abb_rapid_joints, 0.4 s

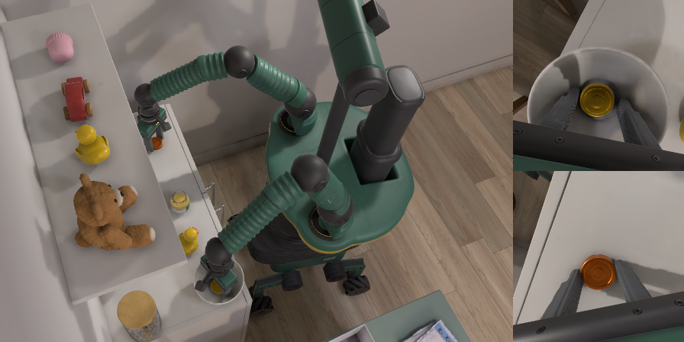R joints 2 37 -4 85 3 58 -145, 557 -241 814, 0 0 -100, 67 75 0, 50. L joints 7 19 -11 112 4 49 8, 436 309 829, 0 0 -100, 48 -88 0, 58. Torso joints 484. Base. Camera 531 794 2361, -17 -48 -86, -97 22 6
T_ROB_R: MoveAbsJ [2.2,37.0,-4.0,85.0,2.8,58.0,-145.2], vmax, fine, tool0;
T_ROB_R: g_MoveTo 49.6;
T_ROB_L: MoveAbsJ [7.5,18.8,-10.6,112.4,4.5,49.0,8.0], vmax, fine, tool0;
T_ROB_L: g_MoveTo 58.0;
Set_torso [484.1];
Set_base [0.0,0.0,0.0];

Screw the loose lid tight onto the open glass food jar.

T_ROB_R: MoveAbsJ [2.2,36.8,-4.0,84.8,2.7,58.5,-145.1], vmax, fine, tool0;
T_ROB_R: g_MoveTo 40.0;
T_ROB_L: MoveAbsJ [7.0,16.2,-10.8,110.6,3.7,53.4,8.6], vmax, fine, tool0;
T_ROB_L: g_MoveTo 63.1;
Set_base [-0.1,-0.1,0.0];
